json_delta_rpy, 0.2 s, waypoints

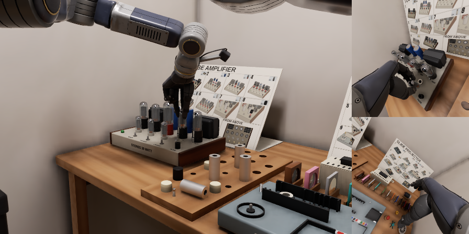R 481 -313 332, 0 0 -100, 100 0 0, 96, tips 15 -12 123, 21 106 124, 4 106 125, -13 107 122, -28 104 102. L 546 274 147, 0 0 -100, -47 -89 0, 13, tips 14 -31 125, 24 -59 126, 6 -60 125, -10 -42 56, -22 -42 51. Base. Camera -147 -355 342, 71 67 -22, 69 -73 0

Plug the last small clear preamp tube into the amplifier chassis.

{"right": {"position": {"x": 0.1, "y": 0.5, "z": -0.7}, "rotation": {"roll": 0.1, "pitch": 0.0, "yaw": 0.0}}, "left": {"position": {"x": 8.6, "y": 21.2, "z": -17.6}, "rotation": {"roll": 0.2, "pitch": -0.2, "yaw": 3.9}, "grip": 0.00, "thumb": {"thumb_x": 1.8, "thumb_y": -11.4, "thumb_z": -3.0}, "index": {"index_x": -1.6, "index_y": 7.2, "index_z": -2.3}, "middle": {"middle_x": 0.5, "middle_y": 4.1, "middle_z": -1.9}, "ring": {"ring_x": -0.2, "ring_y": -0.3, "ring_z": -0.3}, "little": {"little_x": 0.7, "little_y": 0.8, "little_z": 0.7}}, "base": {"forward": -0.1, "left": 0.0, "turn_left": 0.0}}
